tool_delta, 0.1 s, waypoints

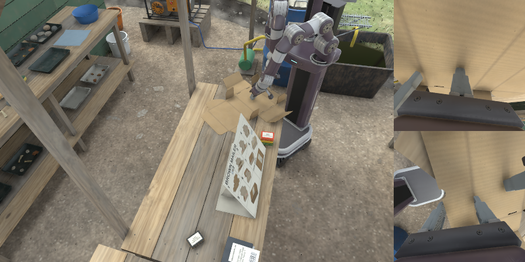R 355 1270 1426, -15 98 -16, -81 -22 -54, 67. L 261 1269 1338, -28 91 29, -82 -7 -57, 0. Base. Camera 1288, -6 76 65, 100 8 0

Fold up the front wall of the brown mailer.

R501510476500499503499 L502497506501500500500 B500500500
